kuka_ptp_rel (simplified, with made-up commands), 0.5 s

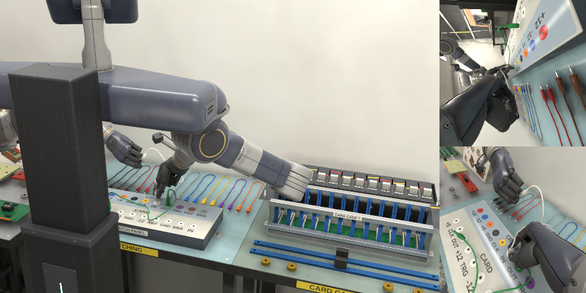R joints 40 56 -98 109 57 -58 48, 352 35 74, -39 30 -87, 82 55 -18, 0, tips 9 37 123, 17 55 126, 7 45 63, -10 43 56, -22 42 51. L joints 62 63 -93 80 125 -73 -153, 470 143 99, 49 -62 -61, 79 62 0, 0, tips 18 -38 106, 19 -52 108, 6 -45 63, -10 -43 56, -22 -41 51. Torso joints 560. Base. Camera -829 -551 787, 88 28 -39, 31 -95 1

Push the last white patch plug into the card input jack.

R: PTP_REL {A1 0.52, A2 -1.08, A3 -1.30, A4 -0.93, A5 -0.96, A6 1.14, A7 -0.78}
R: SET_thumb({thumb_x -0.4, thumb_y -1.1, thumb_z 1.4})
R: SET_index({index_x -0.4, index_y 0.5, index_z 1.9})
L: PTP_REL {A1 -0.05, A2 0.01, A3 0.03, A4 -0.08, A5 0.02, A6 -0.03, A7 -0.01}
